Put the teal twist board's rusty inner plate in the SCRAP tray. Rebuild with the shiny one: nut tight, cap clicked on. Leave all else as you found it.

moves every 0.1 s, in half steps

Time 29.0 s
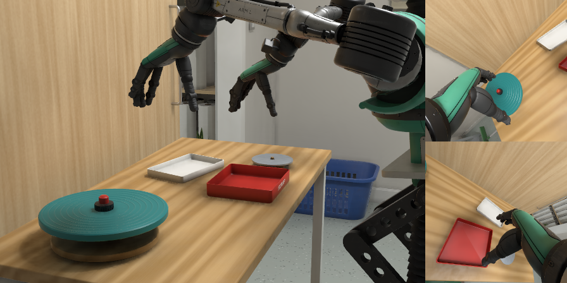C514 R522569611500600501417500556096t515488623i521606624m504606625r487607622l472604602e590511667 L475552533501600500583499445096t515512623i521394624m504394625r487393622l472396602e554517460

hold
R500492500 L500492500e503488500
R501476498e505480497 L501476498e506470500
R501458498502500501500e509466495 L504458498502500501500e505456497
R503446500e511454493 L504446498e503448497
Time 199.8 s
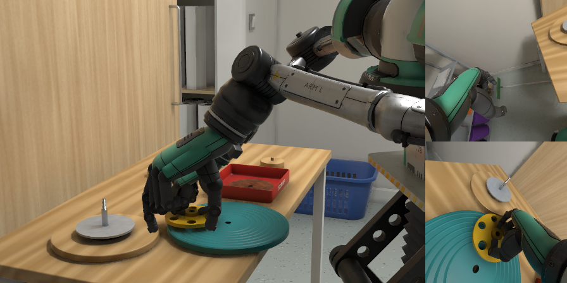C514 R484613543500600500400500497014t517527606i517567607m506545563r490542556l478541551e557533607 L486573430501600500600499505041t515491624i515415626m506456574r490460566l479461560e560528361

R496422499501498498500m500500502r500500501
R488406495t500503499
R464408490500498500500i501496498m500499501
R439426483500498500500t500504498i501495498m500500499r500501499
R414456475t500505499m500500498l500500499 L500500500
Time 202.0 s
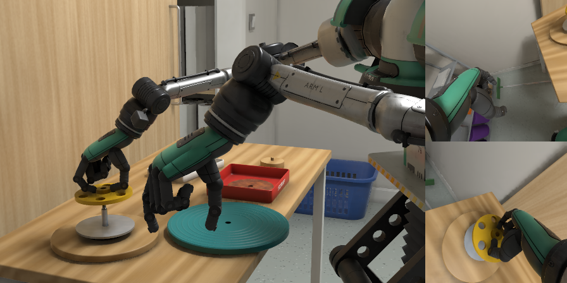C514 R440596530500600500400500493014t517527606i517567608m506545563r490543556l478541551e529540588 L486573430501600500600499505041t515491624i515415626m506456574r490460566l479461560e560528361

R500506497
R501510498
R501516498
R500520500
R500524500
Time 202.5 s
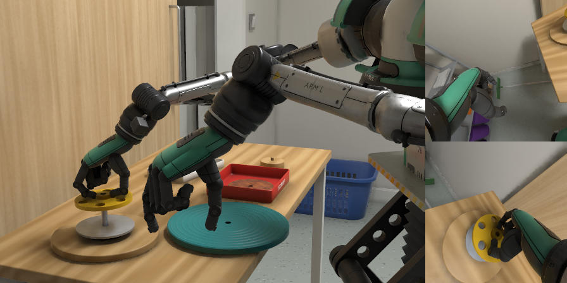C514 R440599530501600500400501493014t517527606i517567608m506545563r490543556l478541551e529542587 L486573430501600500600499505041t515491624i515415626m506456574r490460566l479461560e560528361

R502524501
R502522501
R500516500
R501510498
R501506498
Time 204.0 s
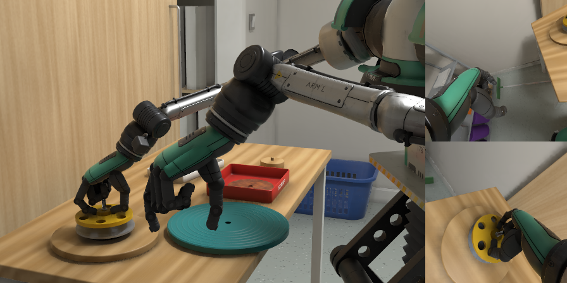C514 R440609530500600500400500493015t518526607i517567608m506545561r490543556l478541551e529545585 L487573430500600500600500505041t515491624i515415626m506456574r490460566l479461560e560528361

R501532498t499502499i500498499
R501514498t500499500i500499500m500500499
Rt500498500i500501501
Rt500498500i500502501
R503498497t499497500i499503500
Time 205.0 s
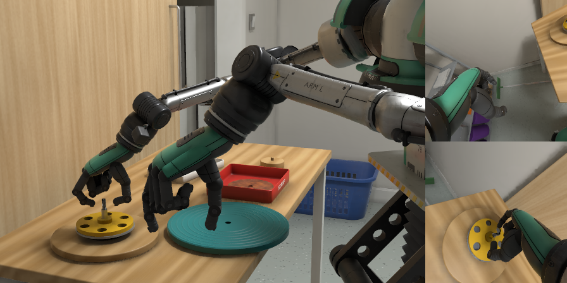C514 R440601530500600500400500493022t516522607i517572608m506545561r490543556l478541551e529542587 L486573430501600500600499505041t515491624i515415626m506456574r490460566l479461560e560528361

R499442502t500501500m500499506r500498504l501499504
R499456502m500499506r500499503l501499503
R500476500m500500506r500497504l501499505
Rm500500506r500499505
Rm500500505l501499504
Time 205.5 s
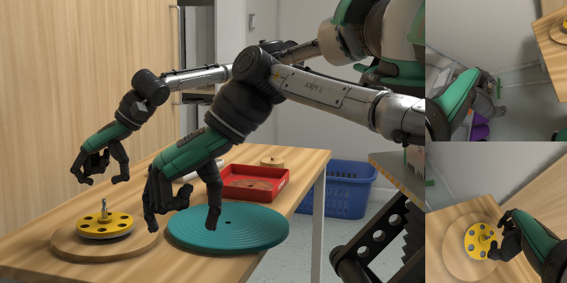C514 R440592530500600500400500493021t516522607i517572608m506544571r490539563l478540557e529539588 L486573430501600500600499505041t515491624i515415626m506456574r490460566l479461560e560528361

Rm500499504r500501503
Rr500500501l500500501
Rt501498504i500503506m500500505
Rt501489513i501514515m499505522
Rt502477517i501526516m499527543r500500501
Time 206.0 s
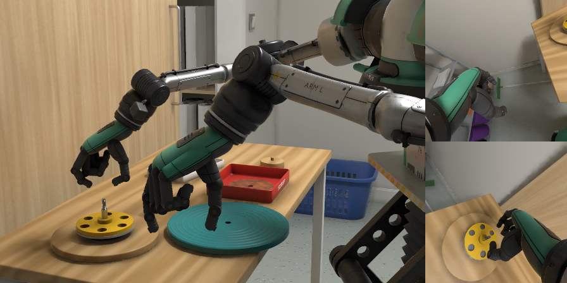C514 R440592530500600500400500493027t517519613i517578616m506543583r490540565l478539559e529539588 L486573430501600500600499505041t515491624i515415626m506456574r490460566l479461560e560528361

Rt498470511i506524509m500551543
Rt498478503i506516501m501554525
Rt498489499i505507499m501532505
Rt499496499m501515499
hold
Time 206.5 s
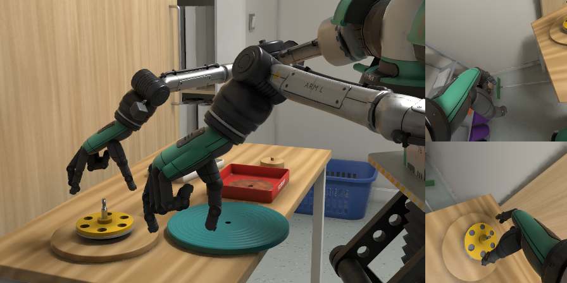C514 R440592530500600500400500493096t516488623i524606624m506603625r490540566l479539559e529539588 L486573430501600500600499505041t515491624i515415626m506456574r490460566l479461560e560528361

R502500504t499502501i500498501m500496500
R508500522500504500500t500508501i500492501m500488500
R518500547500508500500t500512501i500489501m500488500
R533500582500512500500t500513501i500488500m500488500
R544500610500516500500i500489499m500488500
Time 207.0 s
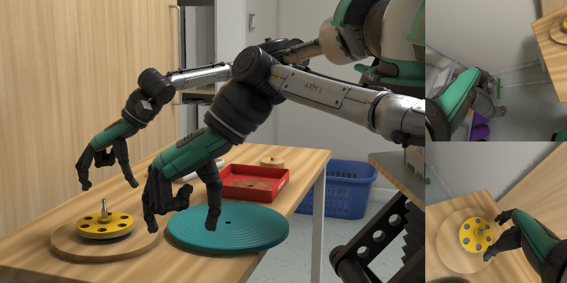C514 R443592538500600500400500497077t515500626i524593626m506591625r490540566l479539559e534538593 L486574430501600500600499505041t515491624i515415626m506456574r490460566l479461560e560528361

R548502624500520500500i500489500m500488500
R548502626500520500500t500503498i500488500m500488500
R548502626500520500500t500508499i500487500m500488500
R548500626501520498500t500510500i500488500m500489500
R549502625501520498500t500511500i500490500m500495500
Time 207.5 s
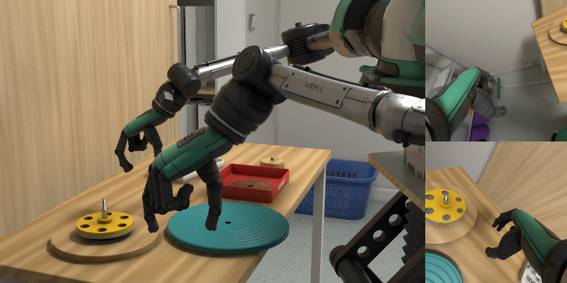C514 R455592571500600500401500515046t515511624i524573625m506571625r490540566l479539559e554529607 L486573430501600500600499505041t515491624i515415626m506456574r490460566l479461560e560528361

R549502625501520498500t500511500i500495500m500496500
R549502625500520500500t500511500i500497500m500498500
R549502625500520500500t500503500i500497500m500497500
R549502625500520500500t501513497i499492498m500492497r500501498l500500499
R548500626501520498500t500503500i500501500m500501500r500501500l500500501
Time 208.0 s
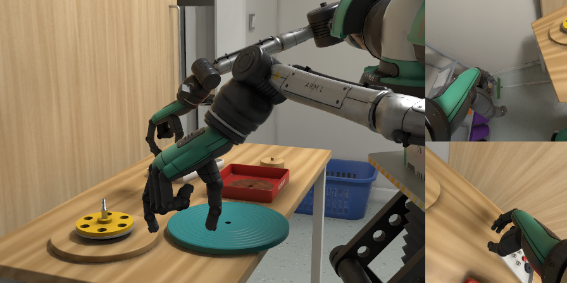C514 R467593603500600500405500532024t515525624i523565625m506565624r490540565l478539559e569517613 L486573430501600500600499505041t515491624i515415626m506456574r490460566l479461560e560528361

R549502625501520498500t500509498i500498499m500498499r500500499l501500500
R549502625500520500500t499497501i501504501m500504501r500500501l501500501
R549504625500520500500i500502501m500502501e530484502
R546508622500520500500r500500501e521490500
R541536607500520500500
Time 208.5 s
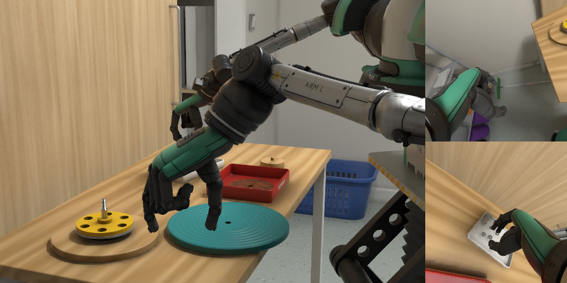C514 R479594635500600500412500548025t515527624i524567626m506567625r490541566l479539560e578511613 L486573430501600500600499505041t515491624i515415626m506456574r490460566l479461560e560528361

R536568585501520498500
R520574548501516498500
R507558519500510500500
R502538501502506501500
R500518497
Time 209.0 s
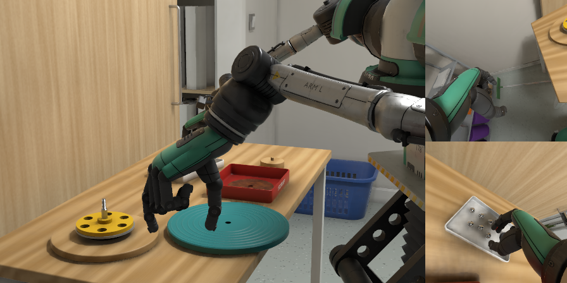C514 R484609647500600500419500558026t515526624i524567626m506567625r490540566l479539560e573515613 L486573431501600500600499505041t515491624i515415626m506456574r490460566l479461560e560528361

R500506497
hold
hold
hold
R497502500500524500500
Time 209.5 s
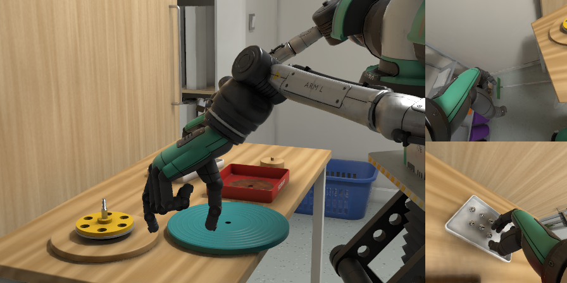C514 R484610646500600500420500560026t515526624i524567626m506567625r490540566l479539560e573516613 L486573430501600500600499505041t515491624i515415626m506456574r490460566l479461560e560528361

R494502500500548500500
R492502501502562501500
R493504502503558500500
R494514500501538498500
R497524500
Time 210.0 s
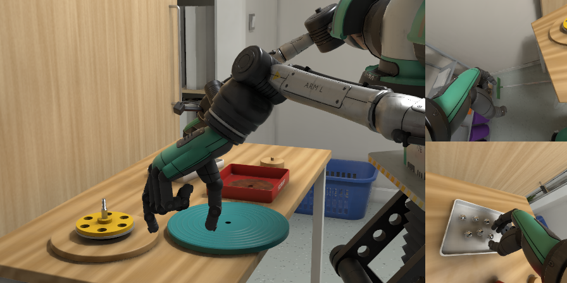C514 R482612647500600500451500587026t515526624i523567626m506567625r490540566l479539560e568520612 L486573430501600500600499505041t515491624i515415626m506456574r490460566l479461560e560528361

R500528500
R501526498t500503500i500496500m500497500
R502516501t500505500i500494500m500495500
R500510500t500505500i500494500m500495500
Rt500504500i500494500m500495500
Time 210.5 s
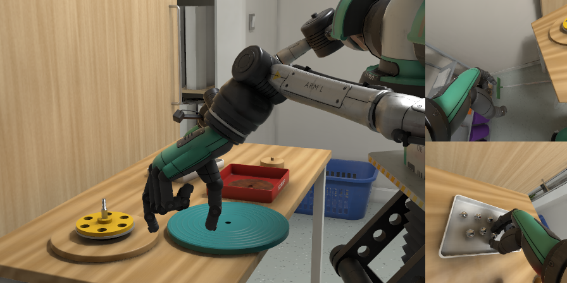C514 R482616647500600500451500587016t515531624i524561626m506562625r490540566l479539560e566523612 L486573430501600500600499505041t515491624i515415626m506456574r490460566l479461560e560528361

R501502498t500504500i500494500m500495500
R501502498500500500500t500504500m500495500
Rt500503499i500498499m500499499
Rt501508497i499497498m500498498r500500498l500500498
Rt501512496i499495498m500496497r500500497
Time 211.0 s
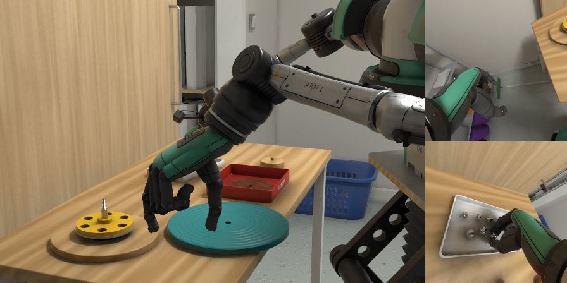C514 R482617647500600500452500587011t515533624i524558625m506560625r490540565l479539559e566523612 L486573430501600500600499505041t515491624i515415626m506456574r490460566l479461560e560528361

R500498500t501510497r500500497l500500497
R500478500500496500500r500500497
R500450500500490500500t501508498r500500497l501500498
R498410499501482498500t500507498i499496498r500500497l501501498
R496386489501476498500m500496499r500500497l501501498
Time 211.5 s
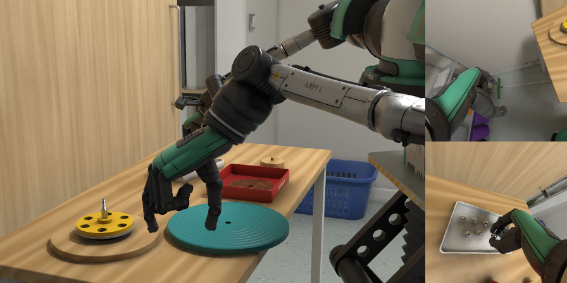C514 R482604646501600501444500583011t515533624i524558625m507560625r490540560l479540555e570518613 L486573431501600500600499505041t515491624i515415626m506456574r490460566l479461560e560528361

R485388459501474498500i499496499l500500498
R475412424501474498500t501507498i499497499r500501497l500500498
R462450395501472498500l500500498
R458482379501472498500
R455498371501472498500r499502499l500501499
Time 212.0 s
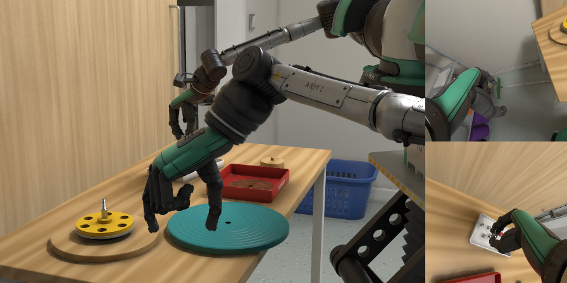C514 R475589623501600504426499567011t515533624i524558625m507560625r490541557l479540552e574513613 L486573430501600500600499505041t515491624i515415626m506456574r490460566l479461560e560528361

R455500371501474498500
R456500372501474498500
R457500370501472498500
R457500370500472500500
R457500370500472500500e439536483
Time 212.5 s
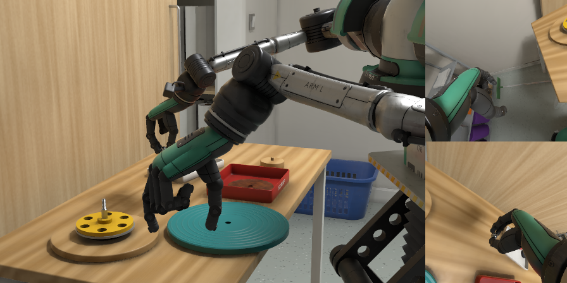C514 R464589591501600505412499548011t515533624i524558625m507560625r490543557l478541552e563522611 L486573430501600500600499505041t515491624i515415626m506456574r490460566l479461560e560528361

R456500372501474498500e433538477
R456498372501474498500
R459502372501472498500
R459500372501472498500
R457500370503472500500
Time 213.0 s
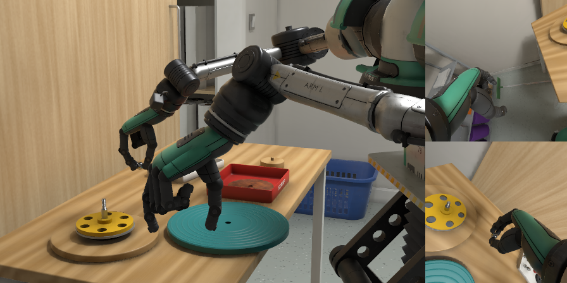C514 R454589558502600508403500525011t515533624i524558625m507560625r490543557l478541552e545532603 L486573430501600500600499505041t515491624i515415626m506456574r490460566l479461560e560528361

R457500370502474501500
R458500373500474500500e426526435
R458502373501474498500e429520430
R459516377503472500500e434520423
R466534388503474500500e447526427
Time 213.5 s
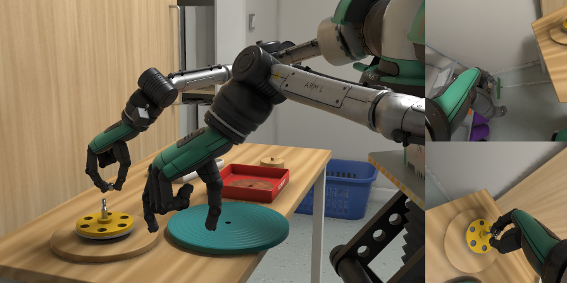C514 R443592526501599510400500502011t515533624i524558625m507560625r490543557l478541552e527539586 L486573430501600500600499505041t515491624i515415626m506456574r490460566l479461560e560528361

R478544427500480500500e469522450
R491546467500486500500
R498536496499492502500
R502520501499496502500
R500508503
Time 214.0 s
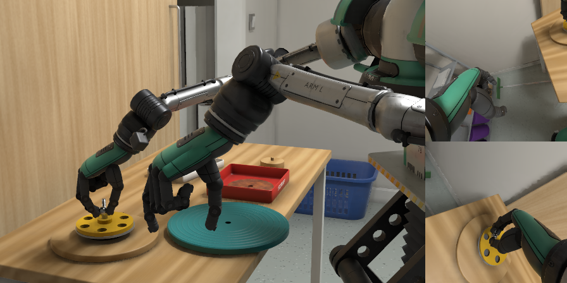C514 R441600519500599510400500493011t515533624i524558625m507560625r490543557l478541552e523543579 L486573431501600500600499505041t515491624i515415626m506456574r490460566l479461560e560528361

hold
R500500500
hold
hold
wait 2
R499514502
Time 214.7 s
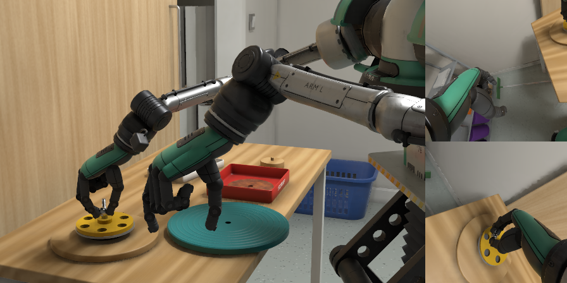C514 R441600519499599510400500493011t515533624i524558625m507560625r490543557l478541552e523543579 L486573430501600500600499505041t515491624i515415626m506456574r490460566l479461560e560528361

R499528502
R500534503
R502528501
R502520501
R500510500t500505499i500498500m499497499
